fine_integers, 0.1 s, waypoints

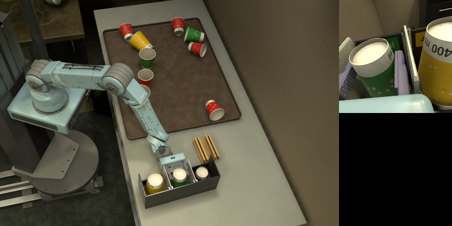R 716 -231 932, 57 -82 0, -82 -57 1, 60. Base. Camera 831 -904 2335, -12 56 -82, 96 29 5
71606,-23067,93164,16420,-8566,16330,5976,0,0,0

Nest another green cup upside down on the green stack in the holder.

71606,-23027,92553,16421,-8605,16412,5869,-52,-71,6
